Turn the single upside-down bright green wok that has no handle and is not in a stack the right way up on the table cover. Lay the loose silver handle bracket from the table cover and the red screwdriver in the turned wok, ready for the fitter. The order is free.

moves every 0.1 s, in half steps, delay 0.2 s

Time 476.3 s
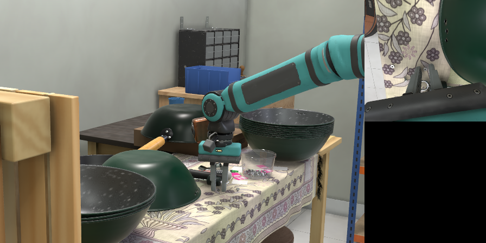C512 R528623625500600500402500519018

R503480499
R503458499
R502432497
R502404497
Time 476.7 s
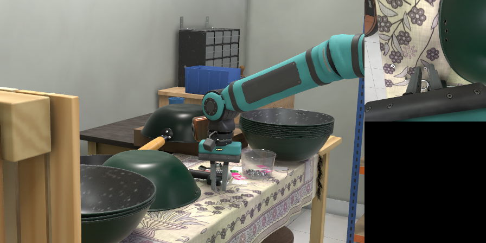C512 R528621625500600501402500519018

R501382498
R490376498500498500540
R469378496500496500540
R440400492500490500540
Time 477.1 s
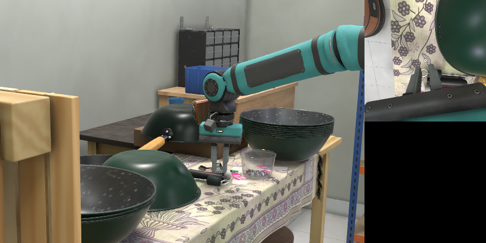C512 R528607625500600501402500519018

R409430491500484500540
R386460489500480500525
R373478487500476500500
R368486487500476500500
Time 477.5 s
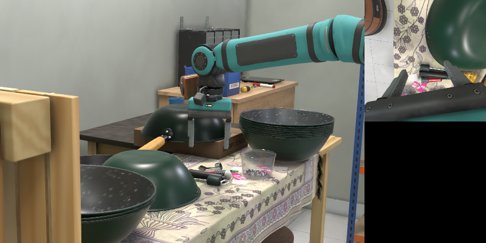C512 R518591624500600501401500513088

R368488487499476502500
R371488486499476502500
R374488485499478502500
R390500487500480500500
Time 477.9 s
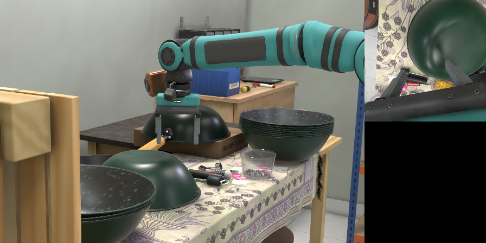C512 R496589622500600501400500500088

R416520491500486500500
R449538494
R476540496499496502500
R492530497
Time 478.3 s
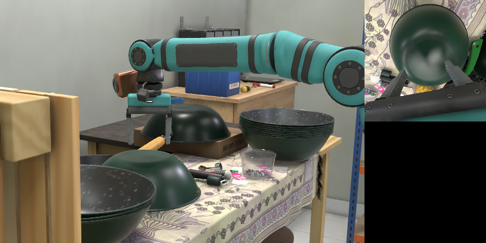C512 R479590621501600500401501489088

R498516499
hold
hold
hold
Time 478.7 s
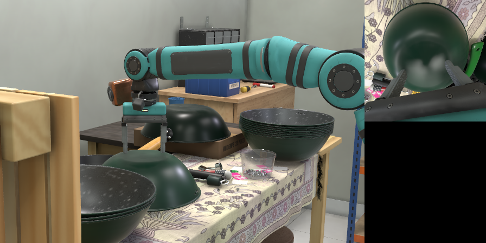C512 R477596620500600500401500488088

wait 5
R504504498
R504512498
R504518498
R503516495
R510510482
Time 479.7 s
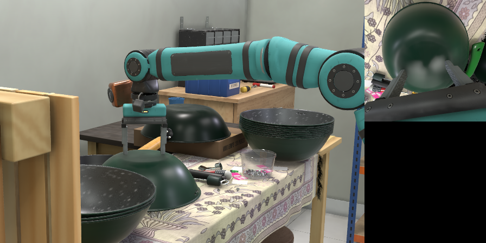C512 R477597620500600500401500488088

R500502500
R503496499
hold
hold
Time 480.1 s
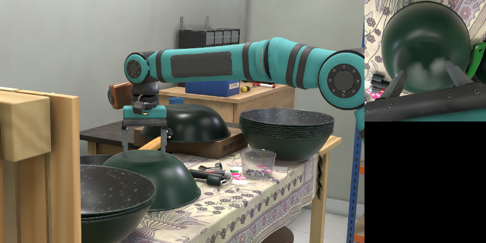C512 R477598620500600500401500488088

hold
hold
R501500498
R501502498
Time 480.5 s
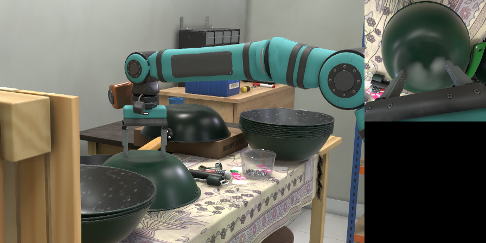C512 R477598620500600500401500488088

R501504498
R502508497
R503506495
R505506489
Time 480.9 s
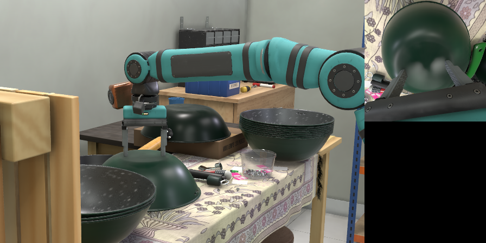C512 R477598620500600500401500488088

R511506481
R513506470
R520506458
R524506448
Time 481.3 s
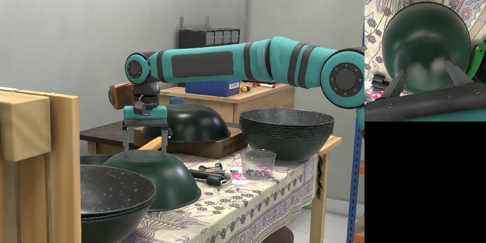C512 R478598619500600500401500488088

R531506438
R534506433
R538506431
R542506432
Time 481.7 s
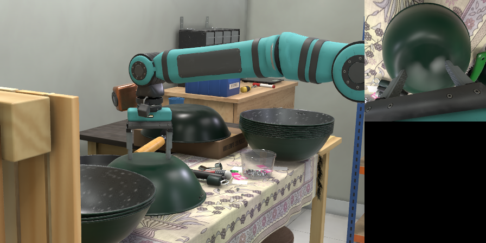C512 R481598611500600500401500488088

R548506434
R553506437
R560506442
R564506450
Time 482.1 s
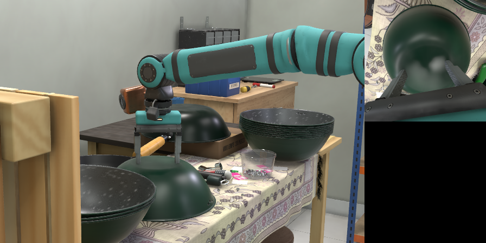C512 R488598601500600500401500488088

R568506455
R570506456
R570506456
R570506456
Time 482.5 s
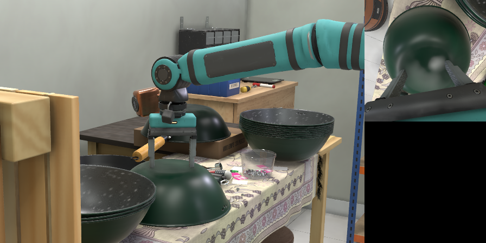C512 R497598593500600500401500488088

R567506459
R562506463
R553506469
R545506473
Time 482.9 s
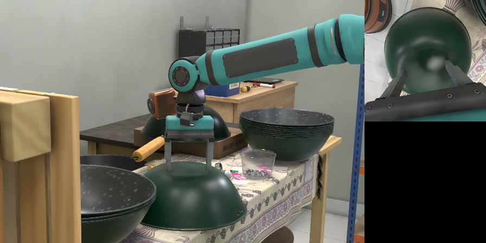C512 R507598587500600500401500488088

R534506480
R525506485
hold
hold
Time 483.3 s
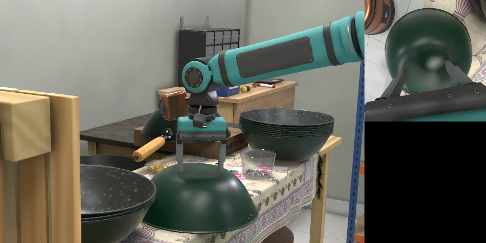C512 R514598583500600500401500488088

hold
R505506496
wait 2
R503498502498502503500
R503486507499504509490
R505468518498506520500
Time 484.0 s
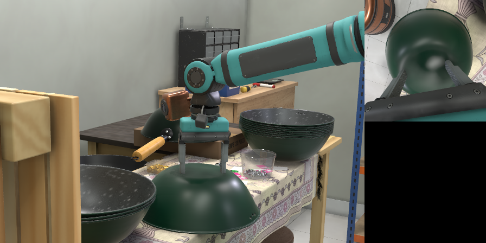C512 R515598583500600500401500488088

R511452527498508530500
R531454526497506539500
R552470519497506547500
R570486512496502551500
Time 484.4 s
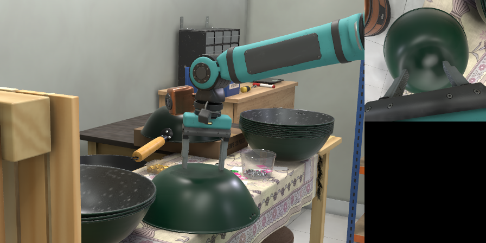C512 R515594585491600499401491491078

R580496507498502552500
R583500507498500552500
R581504505497500549500
R575506504497500549500
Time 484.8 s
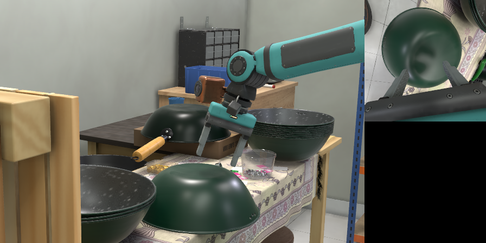C512 R524591588465594497406465493078

R568508503496500551500
R561512503496502551500
R557512503496502551500
R548516501496500551500
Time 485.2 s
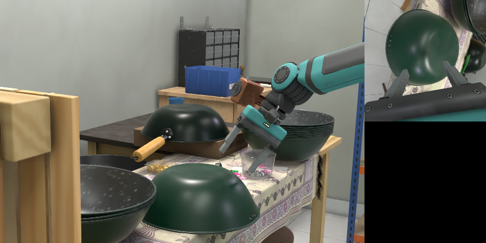C512 R536592589441580495420441494078

R543518501498500552500
R536520501498500552500
R532520503499500550500
R528520502496500551500
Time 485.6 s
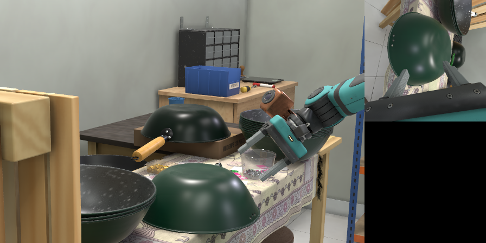C512 R544595589420560494440420496078

R523522502496500551500
R522524500496500551500
R522524500498500552500
R523524502498500552500
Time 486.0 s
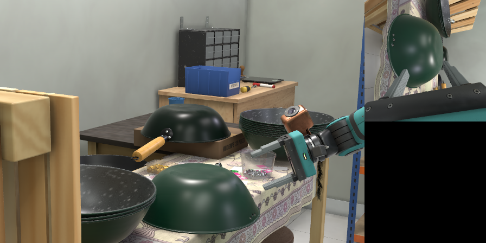C512 R549599589407535493465406498078

R525524503496500551500
R526524501496500551500
R524526500496500551500
R522532500496500551500
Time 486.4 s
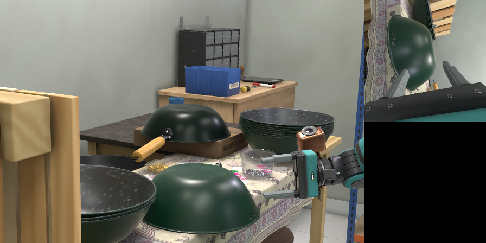C512 R553603590401507493493400499078

R517540500496500551500
R514546500496500551500
R511550498496500548500
R508542498497500539500
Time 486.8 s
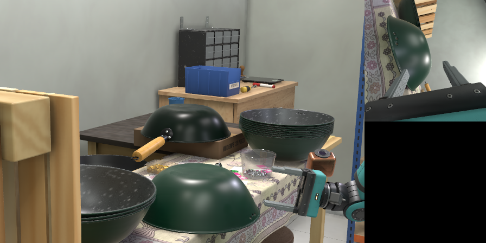C512 R556608590402479493521402501078

R507532497498498528500
R504516498500498517500
hold
R501500498501500503500
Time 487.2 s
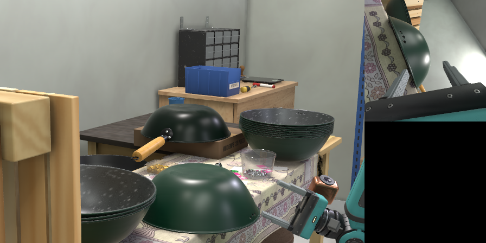C512 R557616590410458494542409503078

hold
hold
hold
hold
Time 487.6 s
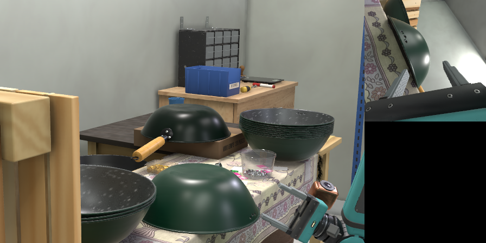C512 R558617590411454494546411503078

hold
R498498499
hold
hold
R501498498
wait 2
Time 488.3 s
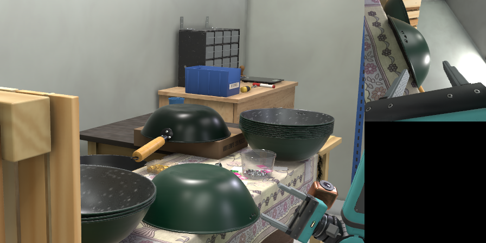C512 R557617590411455494545411503078

R494494498
R484488499
R471482497
R462476495
R457474495
R456474496
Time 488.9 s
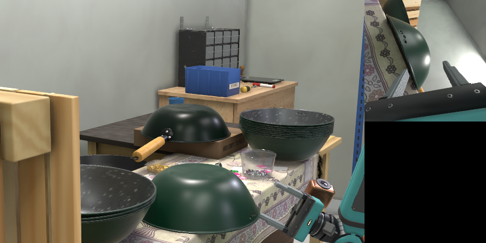C512 R554616590411455494545411503078

R455474498
R455474498
R455472495
R456474496
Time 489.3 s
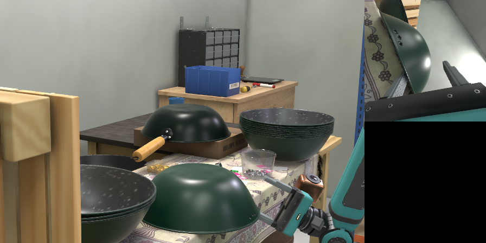C512 R547612590411455494545411503078

R462476495
R468478497500500500492
R478474497
R485464497500500500477
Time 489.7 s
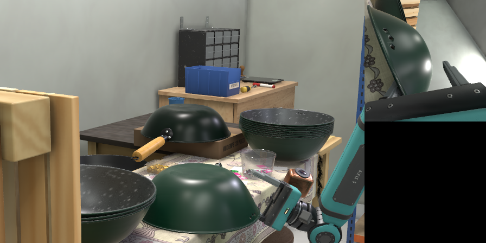C512 R540608589411455494545411503078

R487444498
R487422498500500500487
R482406497
R481400496500500500490
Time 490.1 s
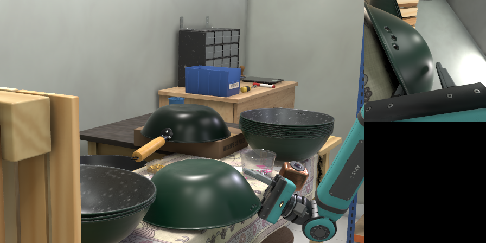C512 R537602589411455494545411503039

R473400496
R469402496500500500490
R462406495
R459410496501502498491
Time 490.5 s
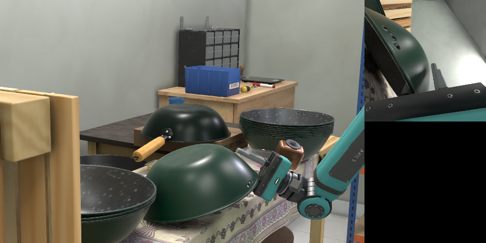C512 R533587589411454494546411504020

R463426497501502498490
R471444497
R484468499500500500500
hold
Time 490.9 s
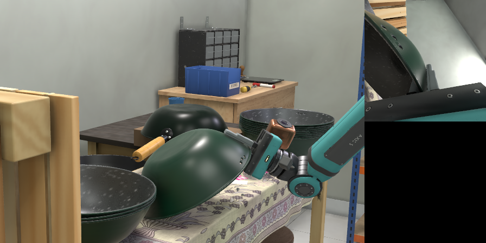C512 R526574588411454494545411503008

hold
R504494498500500500491
hold
hold
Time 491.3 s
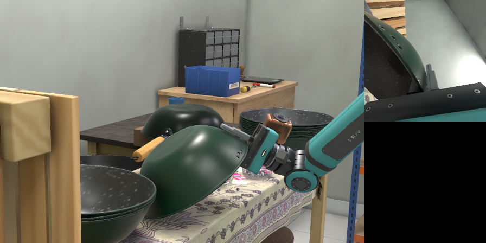C512 R524572588411455494545411503005

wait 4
R501494498
hold
R501492498
hold
hold
R502484501502500501500
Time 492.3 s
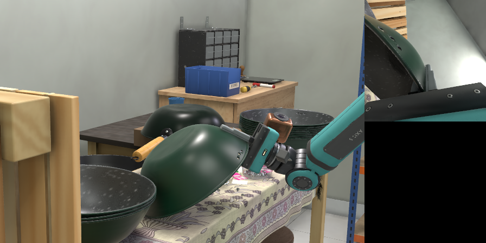C512 R525572588410456494544410503004

R501472503502500497500
R498450510504500488500
R494426515503502478500
R488402521504502469500
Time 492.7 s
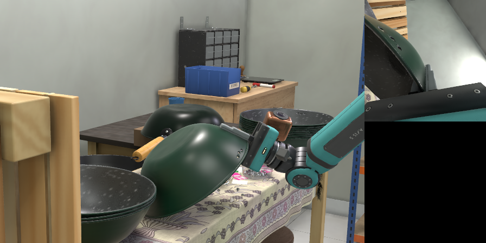C512 R524571588409458493542409503004

R484390523505502465500
R479388527506502460500
R476394527505504457500
R473406528506506456500
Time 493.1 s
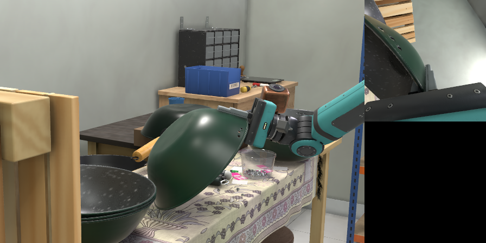C512 R522559591403476492524403501004

R472418527505508457500
R468438529505510457500
R463458528504514459500
R462474527504516459500
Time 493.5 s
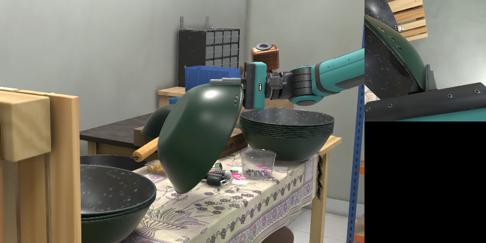C512 R518545596400503494497400498004

R460484526501518460500
R457494526501520460500
R456500528500522461500
R453508529499526463500
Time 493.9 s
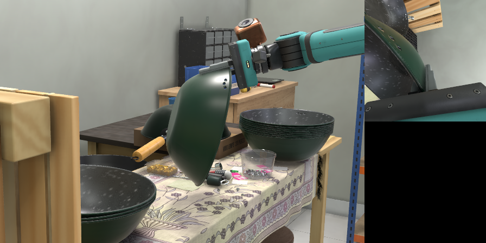C512 R511540600405530502470405497004

R456510528495528465500
R457516531494530467500
R457520534493532468500
R457526534493532468500
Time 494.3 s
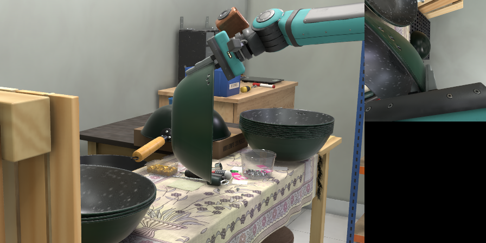C512 R504542605416552514448415504004

R458532536490534469500
R459536538489534470500
R463538540489536470500
R466540542486536471500
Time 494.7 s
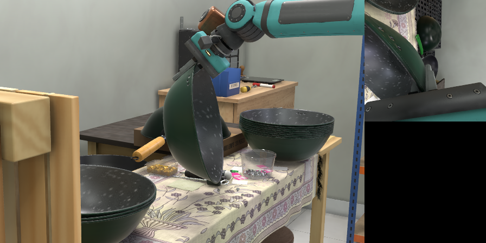C512 R497547611431568525434427518004

R469540542484536470500
R472540544482536473500
R474538545482538473500
R476538545481538475500
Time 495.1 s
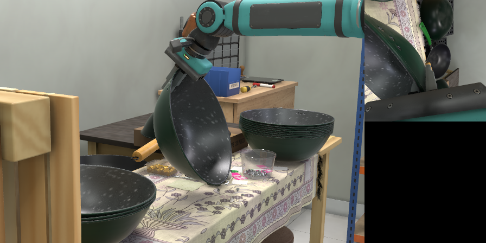C512 R490554618450581532428441537004

R479538544479538474500
R481538545478538475500
R484538545475538476500
R486538544474538477500
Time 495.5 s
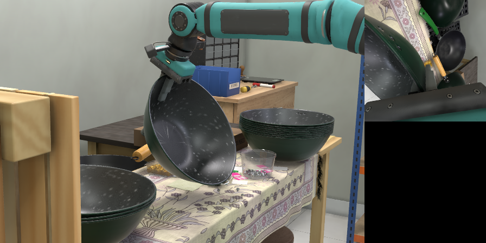C512 R486561625470590532431456558004

R489538541473536479500
R491540540472536481500
R495540538471536482500
R498540538470538484500
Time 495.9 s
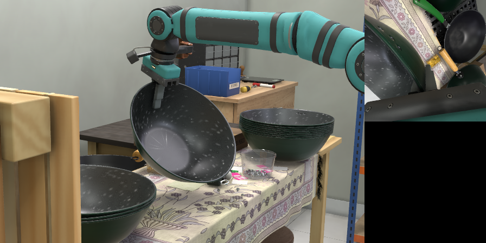C512 R483567633487596524442473577004

R499542536470538484500
R500544532469538486500
R502550528468536487500
R505556525465536490500
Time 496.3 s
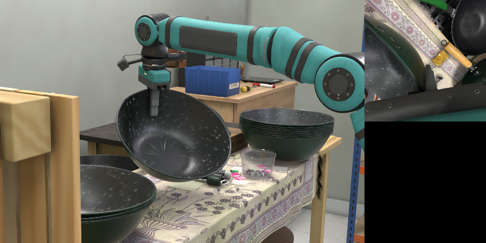C512 R481574640499599510458490590004

R506560523464536492500
R506564519464536492500
R506564516463536494500
R506564512463536497500
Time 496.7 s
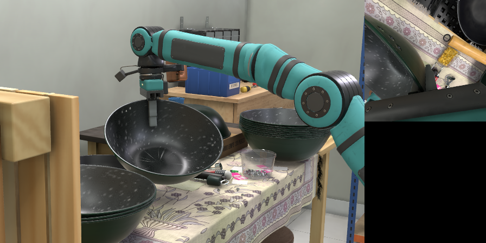C512 R481583644505600493479508597004

R506564509462536498500
R505564506464538499500
R505564503463536501500
R504562501463536504500
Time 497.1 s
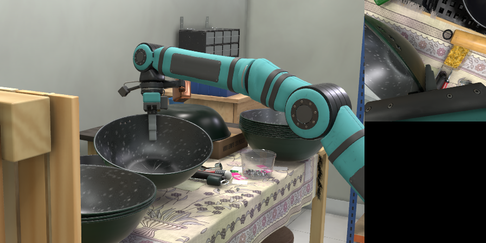C512 R481595647503597475500525597004

R504556498465532505500
R504548498471526504500
R503538495478516504500
R503530495
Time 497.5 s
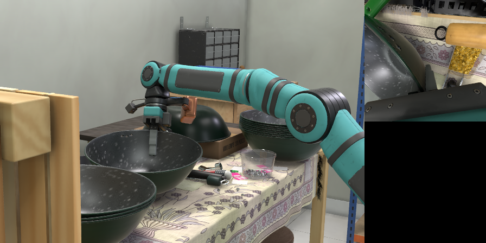C512 R481606648495591459520541589004

R502522497491504503500
R502512497
hold
R501500498496500502500
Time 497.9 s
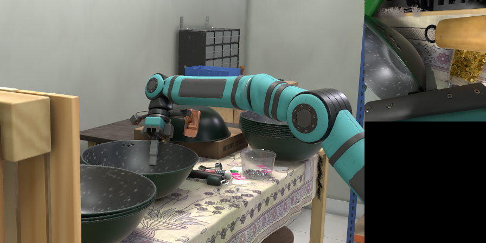C512 R481613648491588453526548584004

hold
R501496498
hold
R502500497501500503526
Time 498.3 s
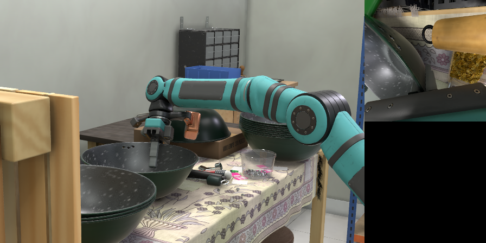C512 R481614648491586451526550583004

hold
hold
hold
R503492502502500501500
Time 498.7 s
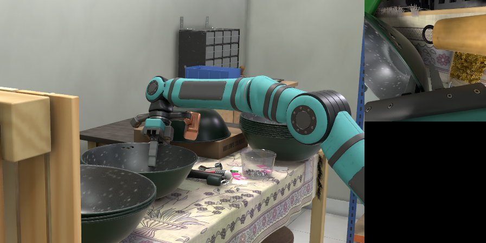C512 R481614647490586451526550583030

R504486508506502502500
R507470517513502502500
R511454527523504502500
R515432535533504501500
